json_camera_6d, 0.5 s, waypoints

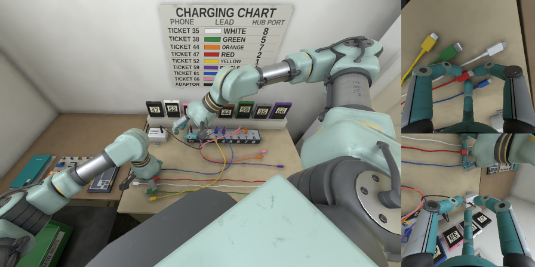R -64 -8 547, -61 50 61, -68 -73 -8, 25, tips 0 -21 147, 18 10 146, -18 11 146. L -193 183 624, 0 64 77, -100 -2 2, 25, tips 0 20 132, 18 -10 132, -18 -10 133. Base. Head -33 50. Camera 596, 0 -64 -77
{"right": {"position": [-0.064, -0.008, 0.547], "rotation": [-0.411, 0.463, -0.786, -0.677, -0.732, -0.077], "gripper": 0.025, "thumb": [0.000, -0.021, 0.147], "index": [0.018, 0.010, 0.146], "middle": [-0.018, 0.011, 0.146]}, "left": {"position": [-0.193, 0.183, 0.624], "rotation": [-0.027, 0.766, -0.643, -1.000, -0.023, 0.015], "gripper": 0.025, "thumb": [0.000, 0.020, 0.132], "index": [0.018, -0.010, 0.132], "middle": [-0.018, -0.010, 0.133]}, "base": [0.000, 0.000, 0.000], "head": [-0.575, 0.873]}

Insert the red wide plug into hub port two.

{"right": {"position": [-0.065, -0.008, 0.547], "rotation": [-0.411, 0.462, -0.786, -0.679, -0.730, -0.075], "gripper": 0.026, "thumb": [0.000, -0.021, 0.147], "index": [0.017, 0.010, 0.146], "middle": [-0.019, 0.011, 0.147]}, "left": {"position": [-0.194, 0.183, 0.623], "rotation": [-0.026, 0.767, -0.641, -1.000, -0.024, 0.013], "gripper": 0.015, "thumb": [0.000, 0.014, 0.132], "index": [0.016, -0.009, 0.133], "middle": [-0.012, -0.007, 0.133]}, "base": [0.000, 0.000, 0.000], "head": [-0.574, 0.873]}
